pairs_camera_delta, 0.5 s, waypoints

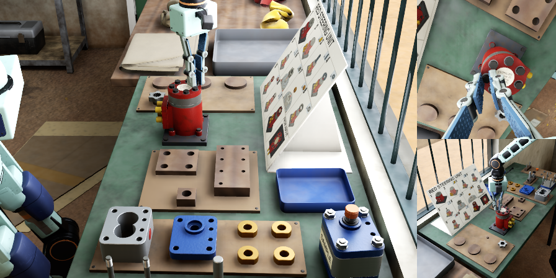R -31 -151 1288, 2 84 54, -78 35 -52, 12. Base. Camera 1527, -2 -85 -53

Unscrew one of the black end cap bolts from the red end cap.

position x=+1 y=-1 z=+0 rotation rx=+0.6 ry=+22.5 rz=+14.2 grip=-4 | base forward=+0 left=+0 turn_left=+0.0
